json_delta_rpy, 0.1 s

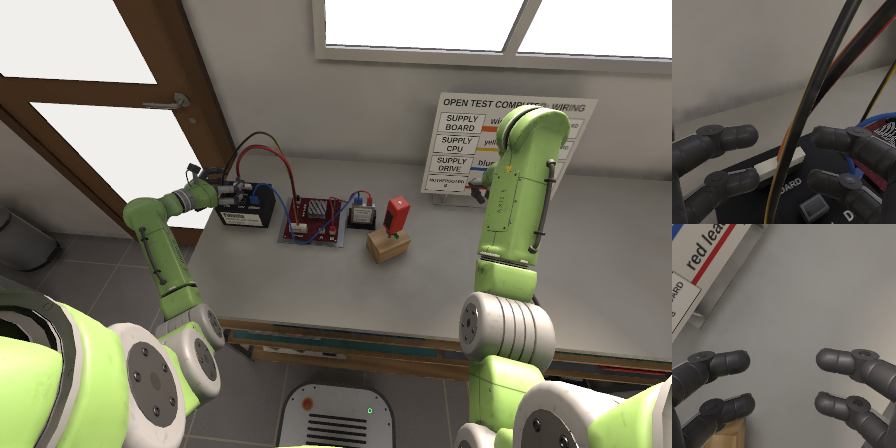R 550 -336 1081, 20 -28 -94, -82 -57 -1, 45, tips 18 -31 131, 18 30 131, -18 31 131, -18 -30 131. L 654 360 999, 82 -46 -34, -50 -87 0, 36, tips 18 26 131, 18 -26 130, -18 -26 130, -18 26 131. Base. Camera 106 8 1587, 58 5 -81, 9 -100 0

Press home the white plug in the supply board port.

{"right": {"grip": 0.35}, "left": {"position": {"x": 5.2, "y": -2.9, "z": -1.5}, "rotation": {"roll": 0.0, "pitch": 0.2, "yaw": 0.6}}}
